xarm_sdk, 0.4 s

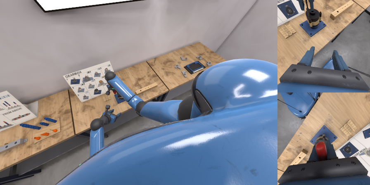R 557 -55 157, 0 0 -100, 62 78 0, 22. L 394 20 136, 39 -52 -76, -80 -60 0, 60. Base. Camera 90 -31 881, 45 -24 -86, -47 -88 0
right.set_servo_cartesian([556.6, -54.7, 157.4, -179.8, -0.1, 141.7])
right.set_gripper_position(195)
left.set_servo_cartesian([393.9, 19.6, 135.7, 179.9, -40.2, -52.8])
left.set_gripper_position(540)
base.move(0.0, 0.0, 0.0)

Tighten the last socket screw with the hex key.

right.set_servo_cartesian([565.1, -59.0, 174.8, -179.8, -0.1, 167.3])
right.set_gripper_position(3)
left.set_servo_cartesian([393.9, 19.6, 135.6, 179.9, -40.2, -52.8])
base.move(0.1, 0.0, 0.0)
